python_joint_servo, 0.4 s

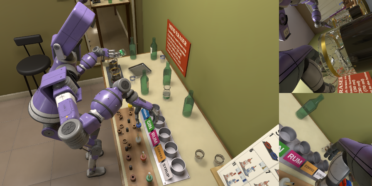R joints 131 87 -92 129 55 -91 41, 430 -418 202, -8 -42 -90, 98 -18 -1, 64, tips 15 7 124, 21 87 125, 4 86 125, -13 87 121. L joints 14 19 43 112 125 -76 -143, 418 318 163, 97 -24 3, 24 89 -39, 44, tips 15 -12 124, 24 -71 125, 7 -70 125, -10 -43 55. Torso joints 418. Base. Camera 281 -986 956, 15 71 -69, 97 -25 -4
right.servo_j([2.282, 1.519, -1.613, 2.253, 0.956, -1.589, 0.711])
right.gripper.move(0.064)
right.move_thumb(0.015, 0.007, 0.124)
right.move_index(0.021, 0.087, 0.125)
right.move_middle(0.004, 0.086, 0.125)
right.move_ring(-0.013, 0.087, 0.121)
left.servo_j([0.250, 0.326, 0.742, 1.946, 2.181, -1.318, -2.491])
left.gripper.move(0.044)
left.move_thumb(0.015, -0.012, 0.124)
left.move_index(0.024, -0.071, 0.125)
left.move_middle(0.007, -0.070, 0.125)
left.move_ring(-0.010, -0.043, 0.055)
torso.move(0.418)
base.move(0.000, 0.000, 0.000)

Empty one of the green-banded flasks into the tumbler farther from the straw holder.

right.gripper.move(0.065)
right.move_thumb(0.016, 0.007, 0.124)
left.servo_j([0.241, 0.345, 0.738, 1.961, 2.165, -1.298, -2.448])
left.gripper.move(0.029)
left.move_thumb(0.018, -0.050, 0.114)
left.move_index(0.022, -0.051, 0.119)
left.move_middle(0.006, -0.052, 0.118)
